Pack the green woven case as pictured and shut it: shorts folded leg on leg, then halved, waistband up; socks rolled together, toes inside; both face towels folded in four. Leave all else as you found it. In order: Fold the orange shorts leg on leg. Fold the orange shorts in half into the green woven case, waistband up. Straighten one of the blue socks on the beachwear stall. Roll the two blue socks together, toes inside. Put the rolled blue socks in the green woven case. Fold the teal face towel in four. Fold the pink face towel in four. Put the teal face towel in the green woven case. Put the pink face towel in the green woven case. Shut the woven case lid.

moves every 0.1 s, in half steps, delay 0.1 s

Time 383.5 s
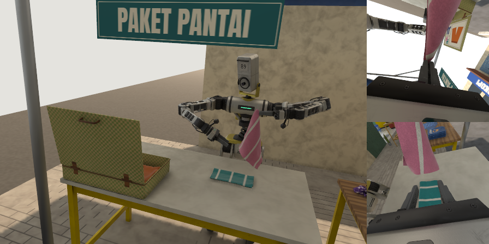C516 R577639621584550479475500403049e508608701 L615586615402509519481501402003e726574649

hold
hold
hold
hold
hold
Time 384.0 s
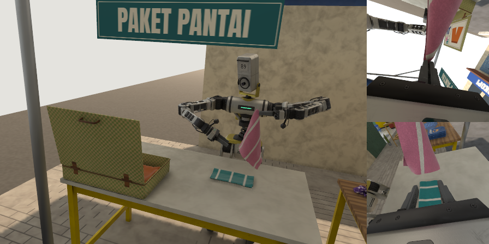C516 R577639621584550479475500403049e508608701 L615586615402509519481501402003e726574649

hold
hold
hold
hold
hold
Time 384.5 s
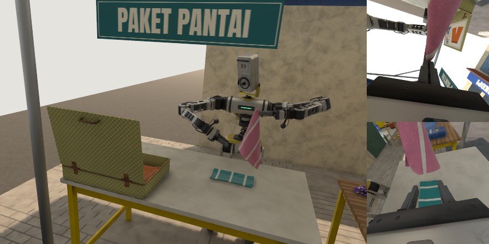C516 R577639621584550479475500403049e508608701 L615586615402509519481501402003e726574649

hold
hold
hold
L500500498500496500500
L498500494500492500500
L498500492500488500500
